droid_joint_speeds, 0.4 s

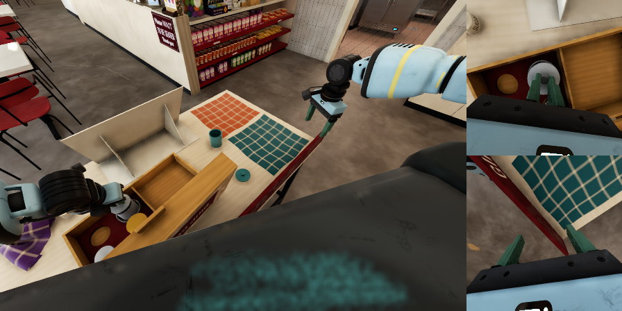R joints 118 62 -124 84 101 -72 -72, 484 -468 185, 0 1 -100, 100 1 0, 85. L joints 98 55 -114 120 -126 64 -99, 429 268 101, 32 3 -95, 9 -100 0, 14. Torso joints 502. Base. Head -17 52. Camera 106 -22 620, 59 -18 -78, -30 -96 0

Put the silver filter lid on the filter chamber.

[0.00, 0.00, 0.00, 0.00, 0.00, 0.00, 0.00, 0.23, -0.04, -0.02, -0.01, -0.03, -0.04, -0.03, 0.01, 1.00, 0.000, 0.000, 0.000, 0.000, 0.00, 0.00]
